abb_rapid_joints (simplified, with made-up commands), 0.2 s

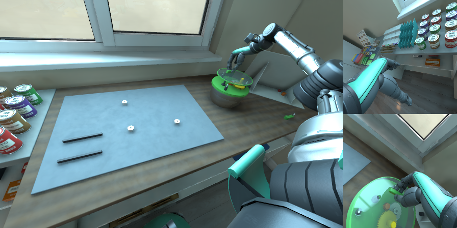R joints 122 79 -103 44 102 -65 -24, 500 -720 185, -2 2 -100, 97 -24 -2, 6, tips 16 35 124, 25 56 126, 7 57 125, -10 43 56, -22 41 51. L joints 12 54 38 135 49 -115 37, 389 428 212, 0 0 -100, -86 -51 0, 96, tips 15 12 123, 21 -106 124, 4 -106 125, -13 -107 122, -28 -104 102. Torso joints 183. Base. Head -35 35. Camera 160 -50 450, 54 -47 -70, -56 -82 11
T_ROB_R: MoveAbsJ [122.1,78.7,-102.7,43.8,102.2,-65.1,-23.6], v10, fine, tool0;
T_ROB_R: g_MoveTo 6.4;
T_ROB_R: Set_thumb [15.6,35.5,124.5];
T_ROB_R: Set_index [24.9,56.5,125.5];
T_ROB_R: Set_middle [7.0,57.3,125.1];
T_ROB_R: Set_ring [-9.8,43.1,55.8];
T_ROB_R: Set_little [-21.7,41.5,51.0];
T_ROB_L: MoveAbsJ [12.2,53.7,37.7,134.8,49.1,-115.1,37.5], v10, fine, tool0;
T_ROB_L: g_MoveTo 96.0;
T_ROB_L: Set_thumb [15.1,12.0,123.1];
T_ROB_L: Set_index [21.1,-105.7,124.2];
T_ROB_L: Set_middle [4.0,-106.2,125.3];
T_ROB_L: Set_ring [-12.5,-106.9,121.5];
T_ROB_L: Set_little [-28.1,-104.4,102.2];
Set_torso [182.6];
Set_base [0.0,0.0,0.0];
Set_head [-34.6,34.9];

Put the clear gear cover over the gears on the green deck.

T_ROB_R: MoveAbsJ [121.4,79.0,-102.8,44.5,102.3,-64.2,-22.9], v20, fine, tool0;
T_ROB_R: g_MoveTo 0.0;
T_ROB_R: Set_thumb [19.0,59.4,114.5];
T_ROB_R: Set_index [21.9,45.7,121.6];
T_ROB_R: Set_middle [5.9,47.7,120.7];
T_ROB_R: Set_ring [-9.9,43.4,55.6];
T_ROB_R: Set_little [-21.3,41.5,51.1];
Set_base [0.0,0.1,0.0];
